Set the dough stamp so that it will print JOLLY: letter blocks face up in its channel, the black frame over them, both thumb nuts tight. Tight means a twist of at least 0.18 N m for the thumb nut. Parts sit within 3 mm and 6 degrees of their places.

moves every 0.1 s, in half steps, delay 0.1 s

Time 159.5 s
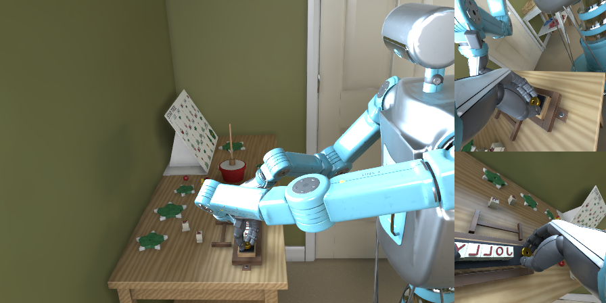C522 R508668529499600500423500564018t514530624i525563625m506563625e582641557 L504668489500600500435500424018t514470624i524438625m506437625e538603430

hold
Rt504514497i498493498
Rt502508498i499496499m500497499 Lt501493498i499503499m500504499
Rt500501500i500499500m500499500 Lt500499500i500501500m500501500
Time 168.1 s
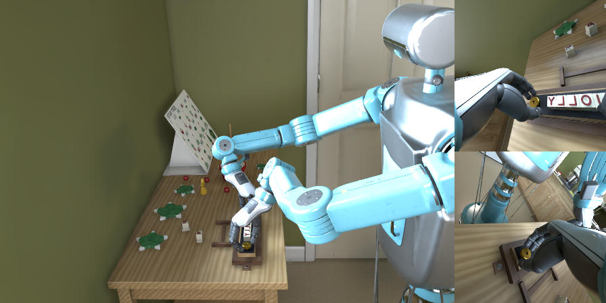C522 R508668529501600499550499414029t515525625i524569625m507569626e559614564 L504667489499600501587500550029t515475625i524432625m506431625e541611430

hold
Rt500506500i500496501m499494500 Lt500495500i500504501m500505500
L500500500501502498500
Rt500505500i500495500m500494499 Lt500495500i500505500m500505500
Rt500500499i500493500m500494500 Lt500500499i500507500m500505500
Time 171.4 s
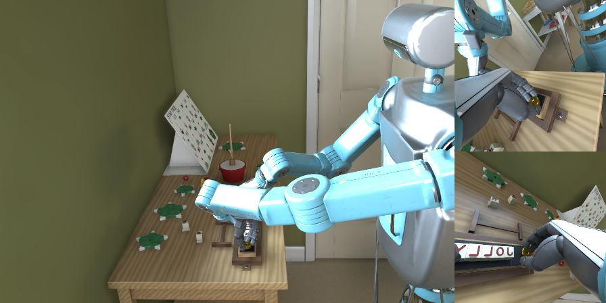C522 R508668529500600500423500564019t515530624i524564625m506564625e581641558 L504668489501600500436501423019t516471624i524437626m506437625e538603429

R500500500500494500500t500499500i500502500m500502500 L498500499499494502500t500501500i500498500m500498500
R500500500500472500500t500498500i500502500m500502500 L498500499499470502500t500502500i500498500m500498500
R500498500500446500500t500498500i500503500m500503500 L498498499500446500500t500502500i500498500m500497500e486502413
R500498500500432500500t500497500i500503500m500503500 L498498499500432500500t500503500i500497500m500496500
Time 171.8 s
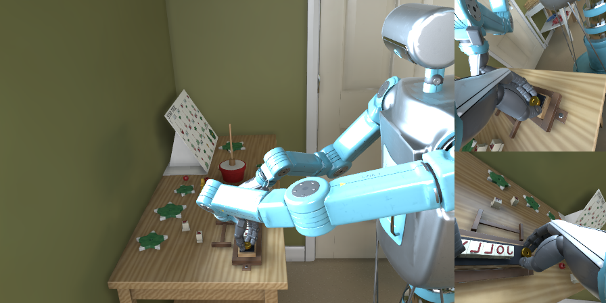C522 R508668529500600500414500552024t515528625i525566625m506566626e584640563 L504668489500600499448499415023t516472624i524434626m506435625e536604419

R500498500498426499500t500497500i500501500 L500498500500426500500t500501500e494484417
R499496502498424499500i500501500 L500498500500424500500i500499500
R499494502497426501500 L500498500501426498500m499498500e492458452
R499498502497432501500i499501500 L502498501503432499500i500499500m500499500
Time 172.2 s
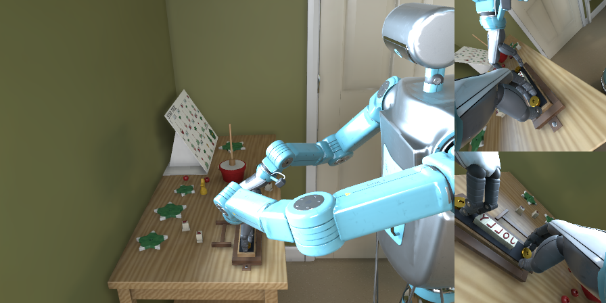C522 R508667529500600500400500499029t514525625i525568625m506569626e588633576 L504667489500600499500499400027t516474624i524432626m506431625e534598405

R499498502500436500500t501500500 L502498501503436499500t500501500e495466482
R499498502500438500500 L504498502501438498500e503502486
R500500500498432499500 L502500501501430498500e510536489
R500500500498420499500 L498500499500418500500
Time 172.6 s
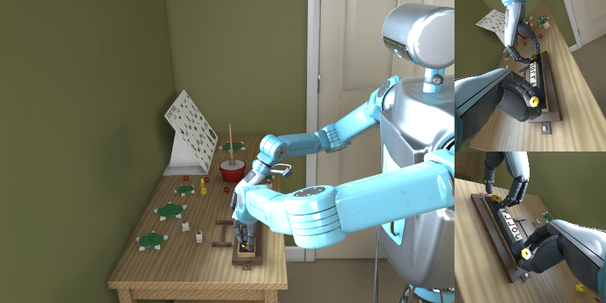C522 R508667529500600500412500452030t515525625i524569625m506569626e587626583 L505667489501600499546499411029t516475624i524431626m506431625e534597401

R497498501498410499500 L496498500501408503500
R499500502500402500500 L496500503501402503500
R500502500500396500500 L497500501499396502500e506534565
R498502499498394499500 L500502500500392500500
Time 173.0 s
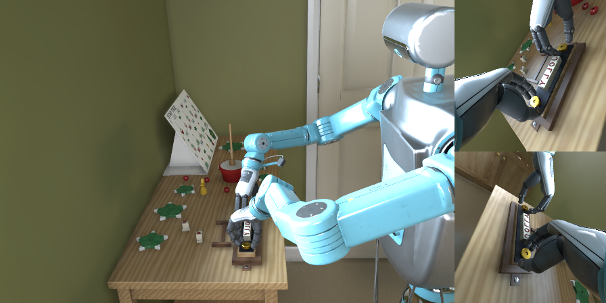C522 R508667529500600500454501411030t515525625i524569625m506569626e580622582 L504667489501600501588500453029t516475624i524431626m506431625e536604405

R499502497498394499500 L499504502500392500500
R504504497500394500500 L500506500497394501500e520522601
R503506499502414501500 L503504499496414500500
R503506499503454499500 L503502499497456501500
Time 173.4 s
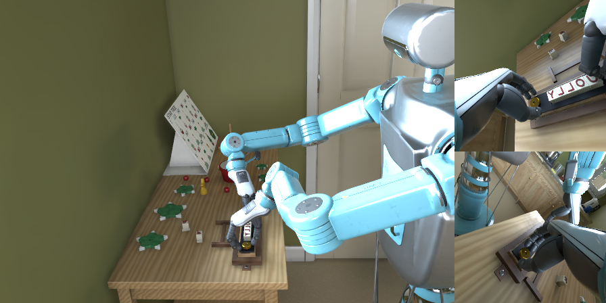C522 R507667529500600499538499407029t515525625i524569625m506567625e561615566 L504668489500600501593500537029t516475624i524431626m506431625e540611428

Rm501503500 L503500499498486499500
hold
hold
Rm500502501
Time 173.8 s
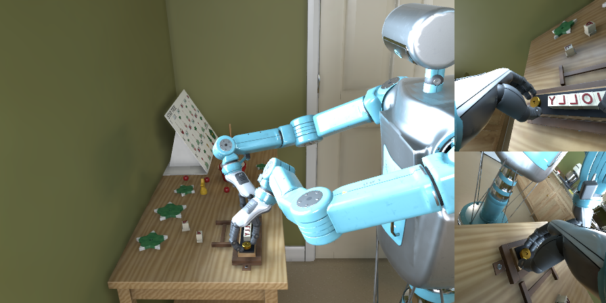C522 R508668529500600500549499413030t515525625i524569625m507569625e560615564 L504668489500600500587500549029t516475624i524431626m506431625e541611430

Rt500503500i500498500m500500501 Lt500498500i500504499m500502500
Rt500506499i500496500m499496500 L500502500500502500500t500495500i500507499m500505500
R498502499t500506500i500496500m499495500 L499502502
Rt500505500i500496500m500495500 Lt499500500i500504500m500505500
R498502499500502500500t500499500i500495500m500495500 Li499499500m500505500
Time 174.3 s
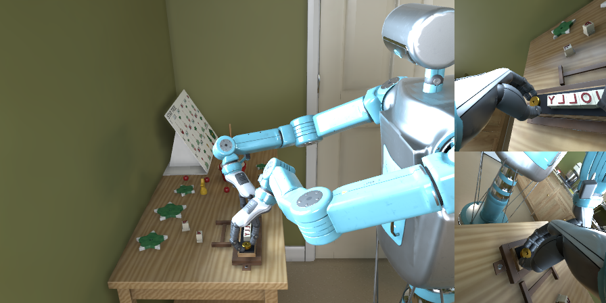C522 R507668529500600500549500413022t515528625i524565625m506565625e560615564 L504668489500600500588500548022t515472625i524436625m506435625e541611430

Rt500502499i500499500m500499500 Lt500499500i499500500m501500500
R500500500500506500500t500508498i500498499m500498499 L500500500500506500500t501493499i499502500m500501499
R500502500502538501500t501514496i499496498m500497498 L500500500500540500500t501488497i499505499m500503498
R500502500502578501500t501515496i499494498m499495497 L498500499500578500500t501491498i500504499e479484425
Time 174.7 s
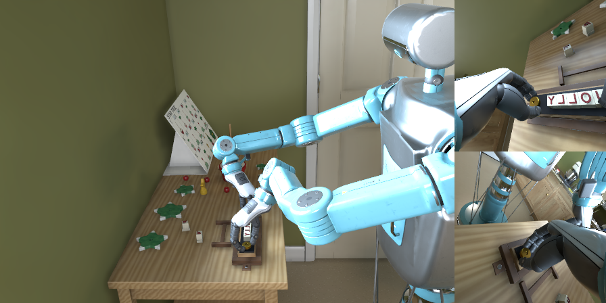C522 R507668529500600500547500412021t515528624i524564625m507564626e560615565 L504668489500600500589500546021t515472625i524436625m507436625e540611429

R500500500500600500500m499495498 L499500497500600500500t500492498i500505499
R500502500498606499500t503512497 L500500500500606500500t500491497i499505498m500504498e485472408
R500502500500608500500 L500500500501606498500t500489497i499506498m500505498
R501500498499606502500 L500500500501604498500t500488497i499506498e493464432
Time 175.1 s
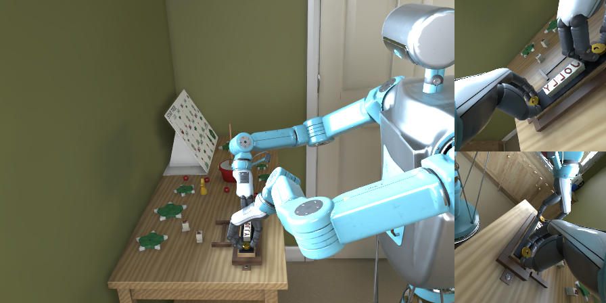C522 R507668529501600501472501404019t514530624i524564625m506563625e578621580 L504668489500600499596500471018t516470624i524437625m506437625e536605408

R501500498497594501500 L500500500501596498500
R501500498497584501500 L500500500501586498500e490454475
R498500499500578500500 L500500500503578499500
R498500499500570500500 L498500499503568499500
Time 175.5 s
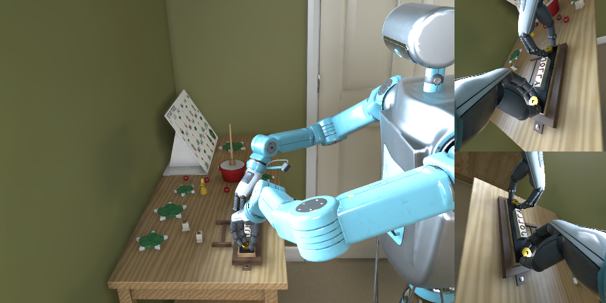C522 R508668529500600500422500438019t515530624i524564625m506563625e586624584 L504668489500600499561499421018t516470624i524437625m507437625e535598402

R498500499500564500500 L498500499500562500500
R500500500500562500500 L497500501500560500500
R500502500500568500500 L497500501500566500500
R500502500500576500500 L500500500500576500500e509548540
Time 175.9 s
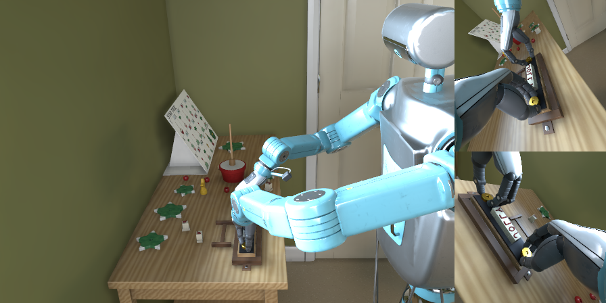C522 R508668529500600499402500482019t515530624i524564625m506563625e588630580 L504668489500600499517499402018t516470624i524437625m507437625e534597403

R500500500501578498500 L500500500500580500500
R500500500501576498500 L502500501501576498500
R500502500501572498500 L502500501500572500500
R500502500501564498500 L502502501500566500500t498489497i499507498
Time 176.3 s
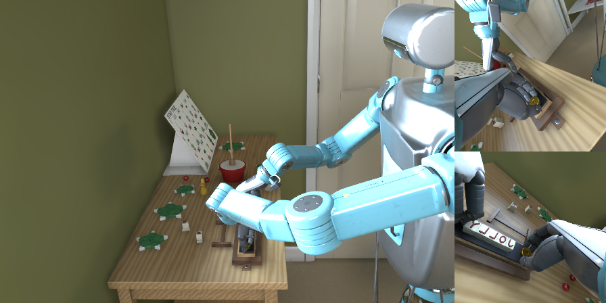C522 R507668529499600499407500538019t515530624i524564625m506563625e584638568 L503668489500600500462500407018t517470624i524437625m507437625e536604415

R500500500503540499500 L502500501498542499500
hold
R500500500501504498500
hold
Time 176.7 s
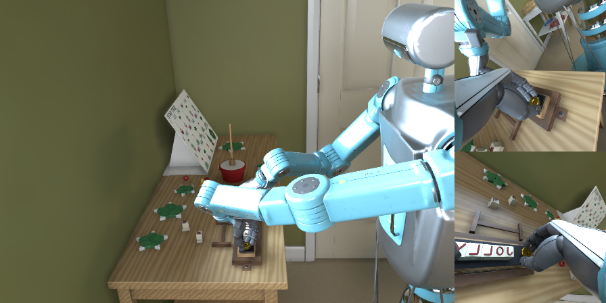C522 R508668529499600500423499564019t515530624i524564625m506563625e581640559 L504668489501600500436501424018t516470624i524437625m507437625e538603430

Rt503509498i499496499m500497499 Lt499492498i499504499m500504499
R500500500500498500500t501503500i500499500m500499500 Lt500497500i500501500m500501500
Rt500499500i500501500m500501500 Lt500501500i500499500m500499500
Rt500499500i500501500m500501500 Lt500501500i500499500m500499500
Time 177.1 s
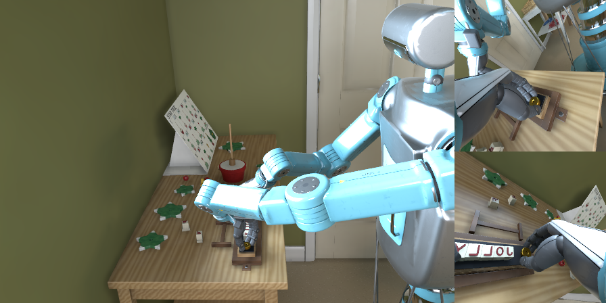C522 R507668529499600500423500564019t515530624i524564625m506564625e581640559 L504668489501600500436500424019t516471624i524437625m507437625e538603430

R500502500501494498500t500498500i500502500m500502500 L500500500500494500500t500501500i500498500m500498500
R500500500501470498500t500498500i500503500m500502500 L500500500499470502500t500502500i500497500m500497500
R500498500500446500500t500497500m500503500 L498500499499444502500t500503500i500497500m500496500e486502406
R500498500500434500500i500501500 L499498497500432500500m500496500
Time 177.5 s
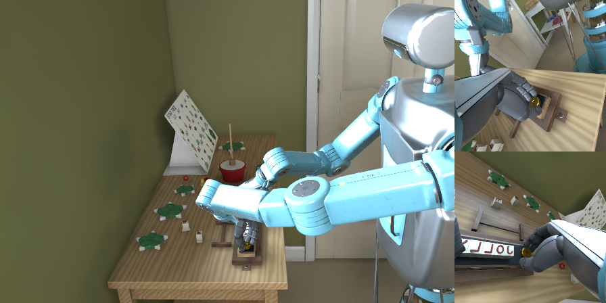C522 R507668529500600500414500551025t514527625i524567625m506566625e583639564 L504668489500600499448499415024t516473625i524434625m507435625e536604419

R499498502498428499500e521468566 L500498500500428500500t500501500
R499498502498424499500 L499498502500426500500m499498500e493472432
R500496500497426501500i500501500m500501500 L500498500503426499500
R500496500497430501500t501500500 L502498501503430499500
